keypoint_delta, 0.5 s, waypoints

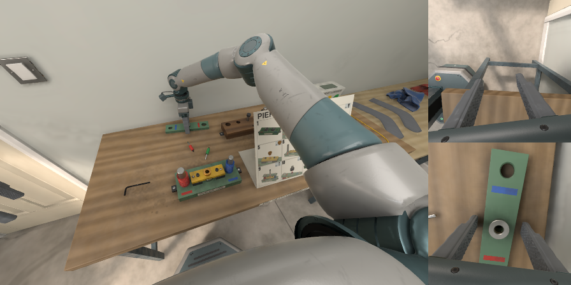R -147 534 592, 0 100 0, -15 0 99, 78. L -565 418 130, 0 100 0, -49 0 87, 60. Base. Head -17 48. Camera 1409, 0 75 66, 100 0 0

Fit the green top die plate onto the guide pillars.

R501500500493500539505501460 L500500500 B500500500
